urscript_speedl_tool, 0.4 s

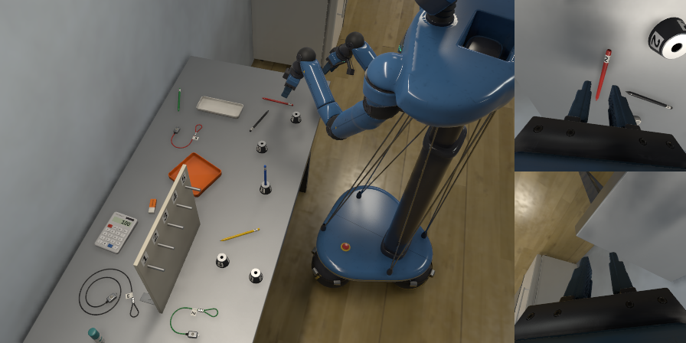R 286 1387 1600, -36 89 28, -81 -15 -57, 30. L 96 1404 1480, -32 94 11, -34 0 -94, 30. Base. Camera 1476, -2 80 60, 100 2 0

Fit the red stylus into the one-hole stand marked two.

speedl(in_tool([0.000, 0.000, 0.000, 0.00, 0.00, 0.00]), a=5) # right
rq_move(174) # right
speedl(in_tool([-0.041, 0.009, 0.087, 0.00, 0.00, 0.00]), a=5) # left
rq_move(173) # left
set_base([0.000, 0.000, 0.000])
